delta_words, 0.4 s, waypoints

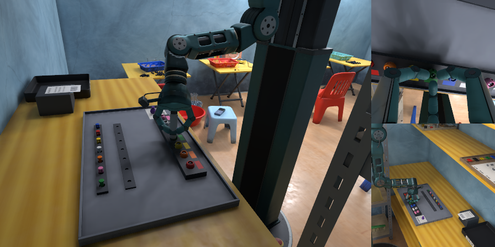R -18 358 614, 0 100 0, -1 0 100, 16, tips 0 -17 136, 14 8 136, -14 8 136. Base. Camera 394, 2 46 89, 100 -5 0

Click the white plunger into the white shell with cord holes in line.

R left 151 up 5 near 54 cw 24 open 2t500499500i501501500m500500500 B500500500
